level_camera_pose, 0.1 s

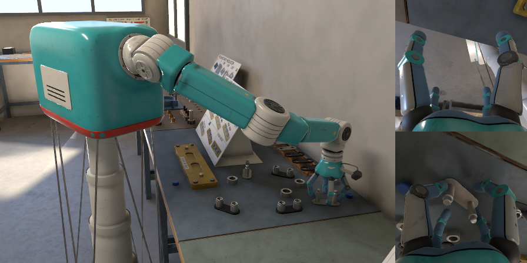R 395 571 989, -1 100 -2, -98 -1 19, 62, tips 0 -37 124, 36 0 123, 0 38 123, -36 0 123. L -235 455 1505, -1 100 -1, 95 1 -30, 126, tips 0 73 123, 73 0 123, 0 -73 123, -73 0 123. Base. Camera 597, 0 34 94, 100 1 0
R599643497499600498402499519062t500500500i500500500m500500500r500500500 L441614626499600499595501470126t500500500i500500500m500500500r500500500 B500500500

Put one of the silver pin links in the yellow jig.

R599643497499600498402499519047t500505498i494500498m500492498r506500498
